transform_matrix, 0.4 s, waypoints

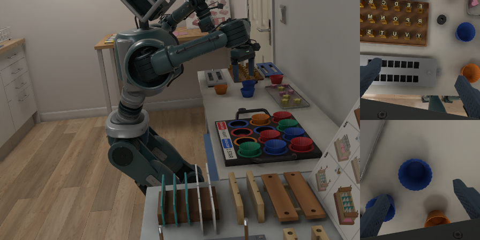R 419 43 951, 0 0 -100, -71 -70 0, 95. L 336 299 1069, 37 -6 -93, -16 -99 1, 110. Base. Camera 174 -1610 1403, -3 94 -35, 100 -1 -10
right matrix: 0.703 -0.711 -0.002 0.419 -0.711 -0.703 -0.003 0.043 0.000 0.003 -1.000 0.951; gripper: 0.095
left matrix: 0.915 -0.159 0.371 0.336 -0.145 -0.987 -0.065 0.299 0.377 0.005 -0.926 1.069; gripper: 0.110
base: 0.000 0.000 0.000

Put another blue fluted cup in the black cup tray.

right matrix: 0.703 -0.711 -0.012 0.431 -0.711 -0.704 0.000 0.039 -0.008 0.009 -1.000 0.923; gripper: 0.108
left matrix: 0.915 -0.158 0.372 0.336 -0.145 -0.987 -0.065 0.299 0.377 0.006 -0.926 1.069
